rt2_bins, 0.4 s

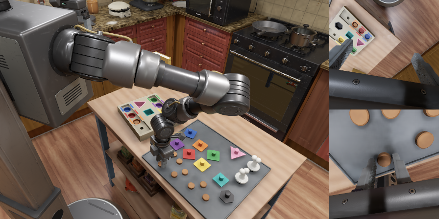R 222 -382 31, 0 0 -100, -60 -80 0, 32. L 315 15 490, 0 0 -100, 0 100 0, 110. Base. Camera -353 -615 832, 72 28 -64, 38 -92 2

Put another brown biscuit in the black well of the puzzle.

0 128 128 127 128 128 128 182 128 128 128 128 128 128 0 128 128 128
